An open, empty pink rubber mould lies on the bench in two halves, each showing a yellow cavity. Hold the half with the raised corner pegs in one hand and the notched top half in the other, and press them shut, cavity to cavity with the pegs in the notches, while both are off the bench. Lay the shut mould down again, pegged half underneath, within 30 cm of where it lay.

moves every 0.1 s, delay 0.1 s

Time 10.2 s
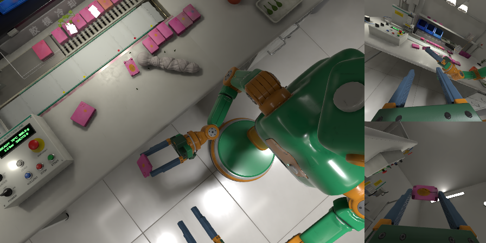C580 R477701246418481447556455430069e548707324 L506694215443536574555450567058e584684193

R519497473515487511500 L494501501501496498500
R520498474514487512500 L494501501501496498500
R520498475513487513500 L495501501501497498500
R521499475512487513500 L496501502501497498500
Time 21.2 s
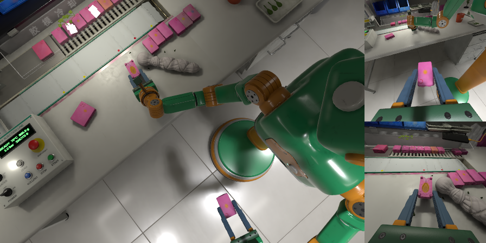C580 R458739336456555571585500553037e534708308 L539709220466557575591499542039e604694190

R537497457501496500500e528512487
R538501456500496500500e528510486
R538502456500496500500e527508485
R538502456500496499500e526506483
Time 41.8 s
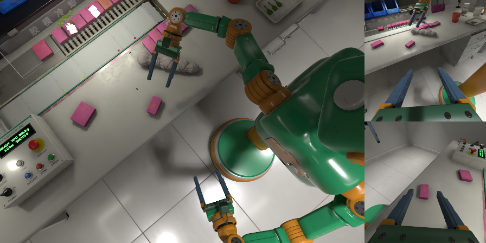C580 R481720324469557424408500538062e547680350 L524716244476556579596500529066e588695201

hold
hold
hold
hold
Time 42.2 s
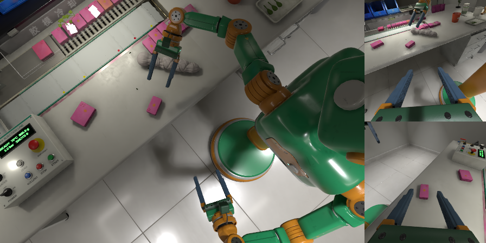C580 R481720324469557424408500538062e547680349 L524716244476556579596500529066e588695201

done
